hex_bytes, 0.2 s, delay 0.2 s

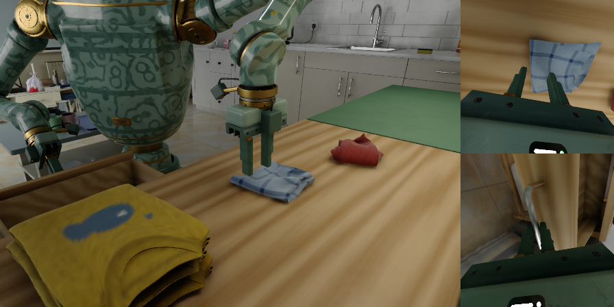R -432 379 709, 52 69 -50, 51 -72 -47, 12. L 54 246 541, 4 100 4, 76 -6 65, 40. Base. Camera 1083, 0 38 92, 100 -1 0

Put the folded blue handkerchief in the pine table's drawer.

800800800800800800FF9800800800800800800A3C8007FF7FD
